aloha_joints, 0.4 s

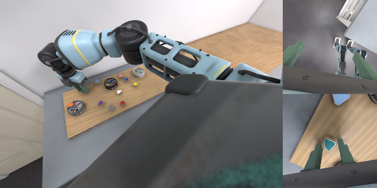R joints 124 5 -107 52 -77 79 -75, 640 -58 838, 0 0 -100, -86 -51 0, 35. L joints 7 114 39 132 115 -85 53, 360 318 998, -1 0 -100, 0 -100 0, 110. Torso joints 359. Base. Head -46 54. Camera 181 -52 1250, 41 -42 -81, -72 -70 0
[0.115, 1.990, 0.684, 2.296, 2.013, -1.486, 0.930, 1.00, 2.159, 0.086, -1.874, 0.909, -1.344, 1.374, -1.309, 0.32, 0.359, 0.000, 0.000, 0.000, -0.800, 0.949]

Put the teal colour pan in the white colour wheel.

[0.115, 1.990, 0.684, 2.296, 2.013, -1.486, 0.929, 1.00, 2.154, 0.085, -1.871, 0.899, -1.339, 1.375, -1.318, 0.18, 0.359, 0.000, 0.000, 0.000, -0.799, 0.948]
